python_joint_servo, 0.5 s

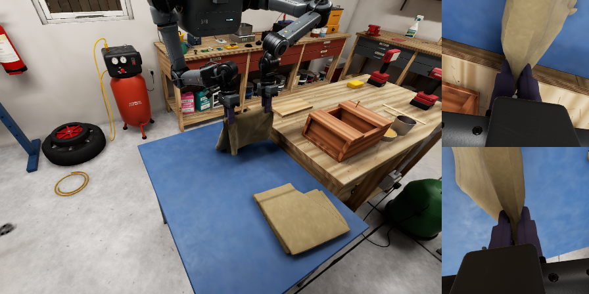R joints 1 -7 -8 114 -30 -107 -55, 440 -128 237, 20 0 -98, 98 0 20, 10. L joints 86 23 -108 107 -71 -21 83, 439 81 236, 20 1 -98, -98 -1 -20, 9. Torso joints 600. Base. Camera 1066 -554 747, -64 39 -66, 50 87 4
right.servo_j([0.026, -0.125, -0.147, 1.995, -0.519, -1.873, -0.952])
right.gripper.move(0.010)
left.servo_j([1.497, 0.393, -1.884, 1.860, -1.243, -0.363, 1.454])
left.gripper.move(0.009)
torso.move(0.600)
base.move(0.000, 0.000, 0.000)

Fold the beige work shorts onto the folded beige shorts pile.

right.servo_j([0.027, -0.125, -0.144, 1.995, -0.519, -1.874, -0.953])
right.gripper.move(0.006)
left.servo_j([1.497, 0.391, -1.883, 1.858, -1.244, -0.362, 1.454])
left.gripper.move(0.005)
base.move(0.124, 0.017, -0.070)
